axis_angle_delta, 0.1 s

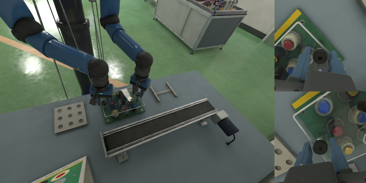R 349 109 74, -1 0 -100, 23 97 0, 36. L 323 300 74, 0 0 -100, 70 71 0, 36. Base. Camera 729 117 614, -59 26 -76, 27 96 12

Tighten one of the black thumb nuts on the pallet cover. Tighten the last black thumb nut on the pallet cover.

right position: 0.0 0.0 0.0; rotation: 0.00 0.00 1.00 27.0
left position: 0.0 0.0 0.0; rotation: 0.00 0.00 1.00 27.0
base: 0.0 0.0 0.0
